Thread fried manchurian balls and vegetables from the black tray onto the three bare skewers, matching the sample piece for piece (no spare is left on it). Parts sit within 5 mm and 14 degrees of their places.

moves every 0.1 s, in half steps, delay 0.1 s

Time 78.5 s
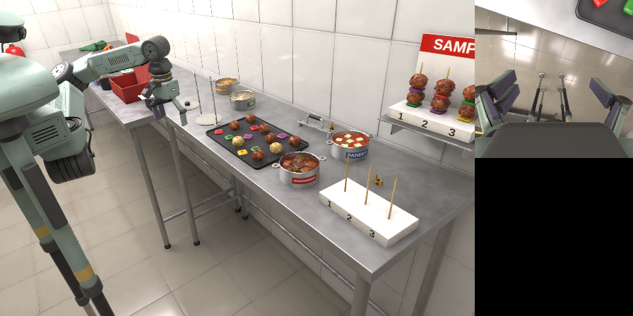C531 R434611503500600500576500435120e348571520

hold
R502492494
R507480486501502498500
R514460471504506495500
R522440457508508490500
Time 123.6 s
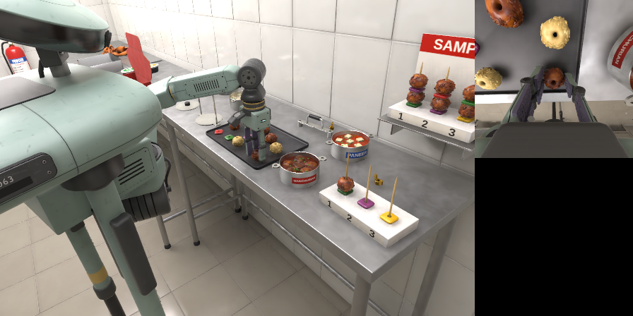C531 R505625463500600500551500414037e418584479

hold
R500498500
R500484500
R503468497500500500497
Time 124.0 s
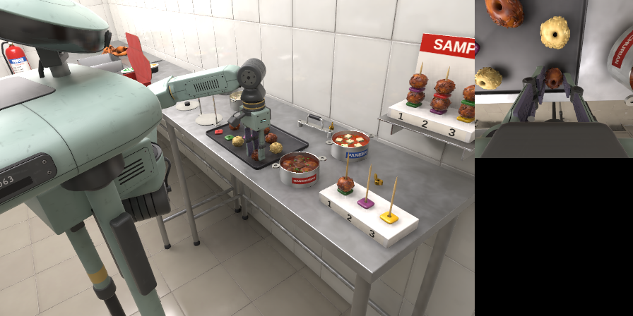C531 R505625463500600500551500414032e418584479

R515450482
R530440462
R551438440
R568440422e586440486
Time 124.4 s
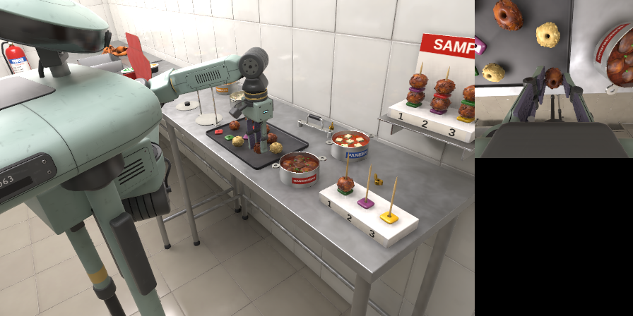C531 R508616459500600500551500414032e423579478

R576446412e595440478
R577448408e597444473
R578450405
R577452408e607470468
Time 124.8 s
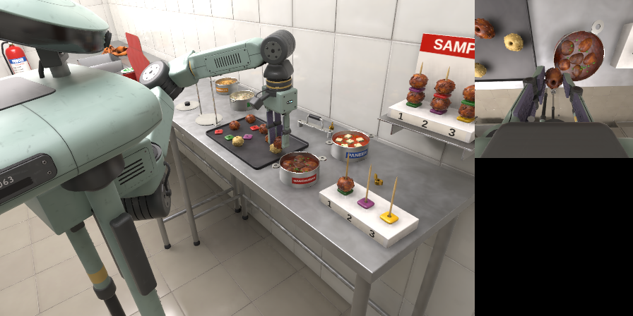C531 R523604442500600500551501414032e443566474

R579450407e617484463
R579452407
R577452408e605480442
R578452406e610490435
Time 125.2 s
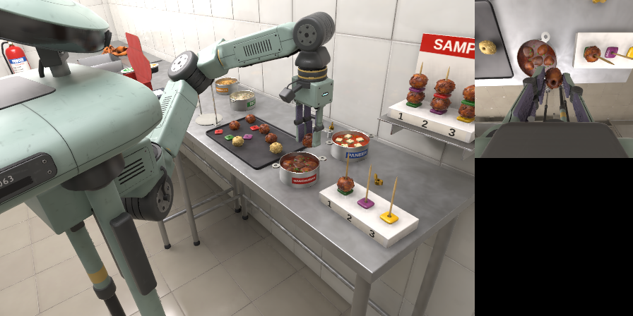C531 R540594422499600500551501414032e466561465

R579458407e603492426
R579464407
R567484420
R555504435
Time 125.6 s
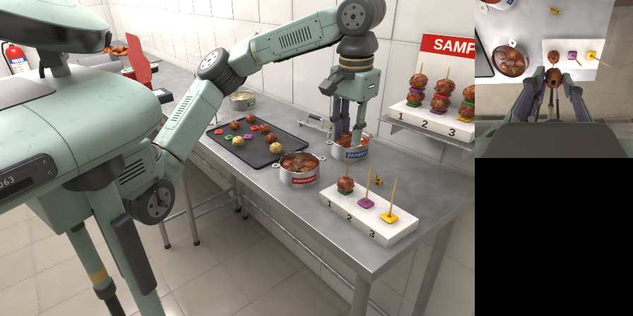C531 R556585403499600500551501414032e488558450

R534522463
R515528486
R503520499
R499510502
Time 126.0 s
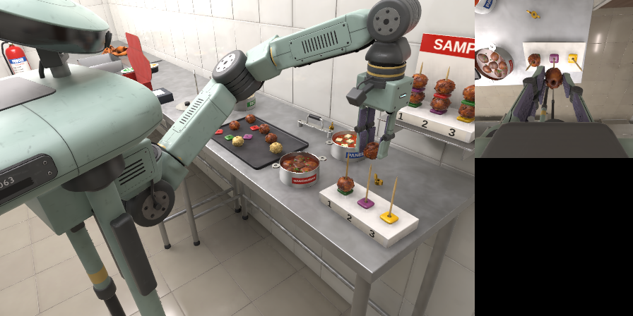C531 R564587393499600500551501414032e496559442

hold
hold
hold
R500510500
